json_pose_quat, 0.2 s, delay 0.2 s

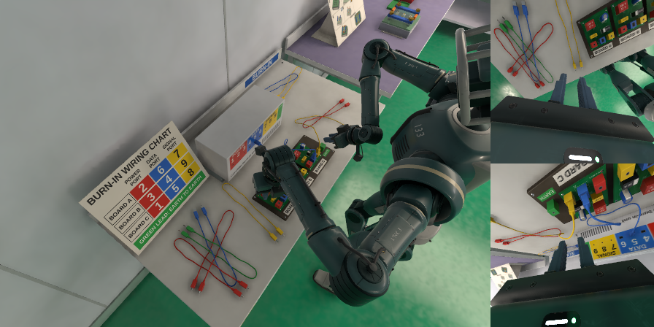R 363 -54 160, 64 -19 -74, 29 96 0, 22. L 382 375 290, 7 -5 -100, -64 -77 -1, 22. Base. Camera 202 755 1055, 33 -46 -82, -80 -60 1
{"right": {"position": [0.363, -0.054, 0.160], "rotation": [0.356, 0.136, 0.923, -0.052], "gripper": 0.022}, "left": {"position": [0.382, 0.375, 0.290], "rotation": [0.011, 0.940, -0.337, 0.040], "gripper": 0.022}, "base": [0.000, 0.000, 0.000]}

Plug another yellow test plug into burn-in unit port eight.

{"right": {"position": [0.362, -0.115, 0.217], "rotation": [0.130, 0.108, 0.986, -0.015]}}
